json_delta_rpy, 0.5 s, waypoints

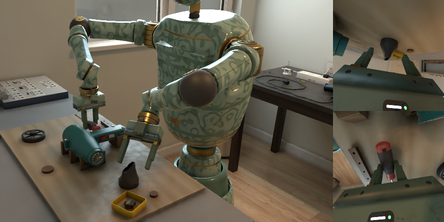R 419 -187 46, 0 0 -100, 100 2 0, 32. L 448 172 68, 61 38 -69, -53 85 0, 80. Base. Camera 913 911 586, -57 -73 -37, -80 60 4

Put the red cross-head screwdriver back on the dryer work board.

{"right": {"position": {"x": -0.4, "y": 0.1, "z": 0.2}, "rotation": {"roll": 0.0, "pitch": 0.1, "yaw": 0.1}, "grip": 0.01}, "left": {"position": {"x": 0.1, "y": 0.3, "z": -4.9}, "rotation": {"roll": -0.1, "pitch": 0.1, "yaw": -0.1}}, "base": {"forward": 0.0, "left": 0.1, "turn_left": 0.0}}
